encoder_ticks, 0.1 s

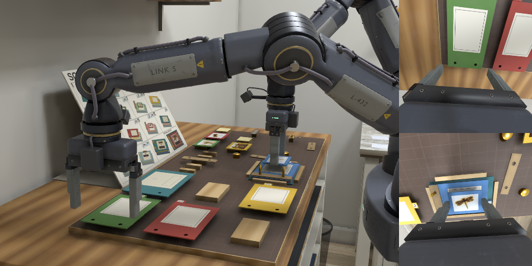R joints -30 36 1 107 -23 50 47, 393 -24 55, 0 0 -100, 1 -100 0, 77. L joints 22 53 9 42 -26 80 -103, 612 441 61, 0 0 -100, -100 -1 0, 108. Torso joints 495. Base. Camera 190 1128 374, 33 -92 -22, -94 -34 1
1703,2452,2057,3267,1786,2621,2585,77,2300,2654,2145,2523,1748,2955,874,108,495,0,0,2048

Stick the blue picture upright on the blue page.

1703,2455,2056,3268,1785,2617,2587,67,2300,2654,2145,2523,1748,2955,874,108,495,0,0,2048
